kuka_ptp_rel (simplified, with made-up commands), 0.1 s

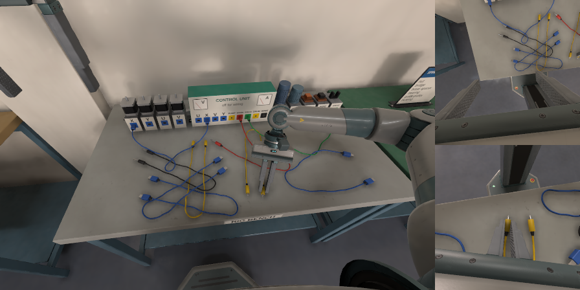R joints 74 49 -91 115 -76 86 -97, 405 -209 19, -47 16 -87, 33 94 -1, 12. L joints 140 48 -107 113 128 -98 62, 455 256 423, 0 0 -100, 0 -100 0, 128. Torso joints 729. Base. Camera 132 -9 591, 65 -8 -75, -12 -99 0

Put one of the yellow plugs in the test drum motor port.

R: PTP_REL {A1 0.97, A2 0.24, A3 0.57, A4 0.70, A5 1.07, A6 0.77, A7 0.68}
R: GRIP(0.0)
L: PTP_REL {A1 0.03, A2 0.03, A3 0.01, A4 0.06, A5 0.01, A6 0.00, A7 0.03}
